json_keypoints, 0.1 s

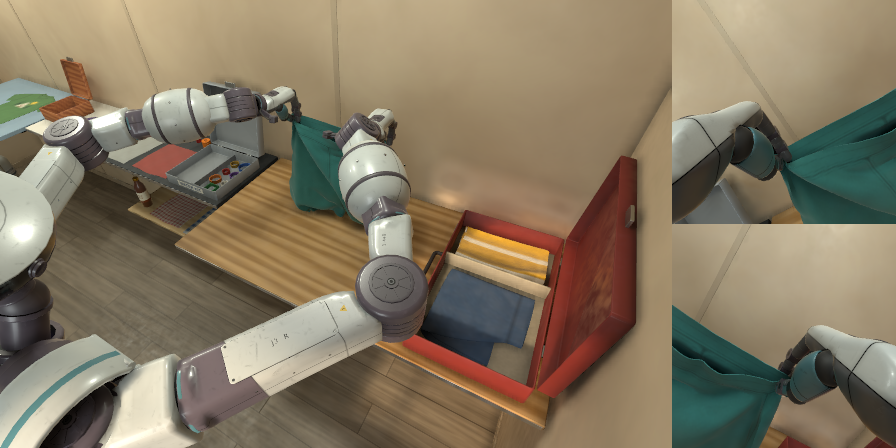R 1018 -233 424, 50 0 -86, 86 -1 50, 0, tips 23 51 153, 32 68 155, 7 65 153. L 1019 96 430, 51 -1 -86, -86 0 -51, 0, tips 10 -59 148, 28 -61 152, 5 -74 156. Base. Camera 93 -632 1006, 62 40 -67, 50 -86 -4
{"right": {"points": [957.5, -232.5, 527.6, 1009.4, -233.0, 419.0, 1026.7, -233.2, 429.1], "thumb": [23.3, 50.8, 153.0], "index": [31.7, 67.8, 155.2], "middle": [6.5, 64.9, 153.1]}, "left": {"points": [958.0, 97.6, 533.7, 1010.3, 96.2, 425.3, 1027.6, 96.2, 435.4], "thumb": [10.4, -58.7, 148.4], "index": [27.6, -61.4, 152.3], "middle": [4.8, -74.1, 156.3]}, "base": [0.0, 0.0, 0.000]}

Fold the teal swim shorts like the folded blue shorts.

{"right": {"points": [929.3, -232.9, 503.7, 980.3, -233.2, 394.6, 997.6, -233.4, 404.6], "thumb": [26.4, 85.2, 136.2], "index": [28.3, 42.6, 143.2], "middle": [6.8, 56.5, 148.3]}, "left": {"points": [930.0, 98.7, 510.5, 981.5, 97.4, 401.6, 998.8, 97.4, 411.6], "thumb": [24.9, -83.9, 136.9], "index": [29.0, -44.9, 143.7], "middle": [6.4, -56.8, 147.9]}, "base": [-0.2, 0.0, 0.000]}
